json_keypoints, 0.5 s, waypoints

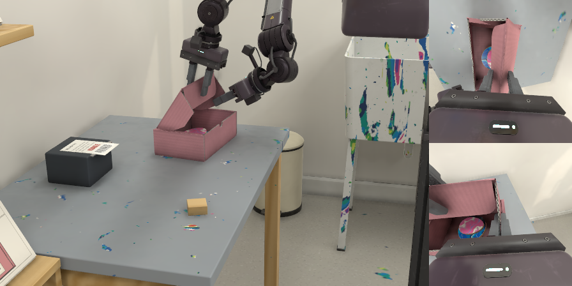R 486 -108 98, 87 -7 -49, -8 -100 -1, 2. L 511 -13 156, 24 -2 -97, 97 -8 24, 32. Base. Camera -66 1453 576, 32 -88 -34, -94 -34 -2
{"right": {"points": [381.4, -100.1, 157.2, 486.6, -97.0, 98.5, 484.8, -118.9, 98.3]}, "left": {"points": [482.4, -10.8, 272.6, 535.9, -14.8, 162.2, 486.0, -10.8, 149.9]}, "base": [0.0, 0.0, 0.000]}

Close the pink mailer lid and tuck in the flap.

{"right": {"points": [376.7, -99.4, 160.7, 482.2, -89.3, 101.7, 479.3, -125.2, 101.4]}, "left": {"points": [482.1, -10.0, 269.5, 533.8, -13.8, 158.4, 485.3, -9.7, 146.9]}}
